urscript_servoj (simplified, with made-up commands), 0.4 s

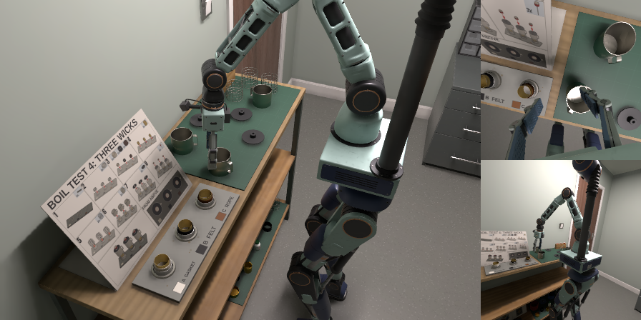R joints -13 25 12 118 -7 34 1, 432 180 118, 5 5 -100, 48 -88 -1, 88. Torso joints 417. Base. Camera -32 1083 1004, 28 -69 -67, -93 -38 0
servoj([-0.2309, 0.4393, 0.2089, 2.0576, -0.1248, 0.5896, 0.0213])
rq_move(92)
set_torso([0.417])
set_base([0.000, 0.000, 0.0000])

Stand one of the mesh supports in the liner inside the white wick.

servoj([-0.0220, 0.3896, 0.1116, 2.1045, -0.0600, 0.5483, -0.0233])
set_base([0.000, 0.000, 0.0001])
